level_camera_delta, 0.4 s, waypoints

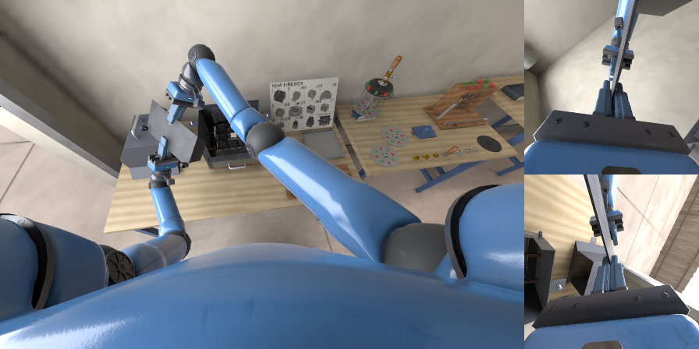R -314 448 466, -62 71 -32, -49 -67 -55, 3. L -352 510 421, 41 -79 46, 52 62 59, 9. Base. Camera 905, 0 88 48, 100 0 0

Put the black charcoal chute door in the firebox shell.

R501498497500500499497 L501497499501500499491 B501500500
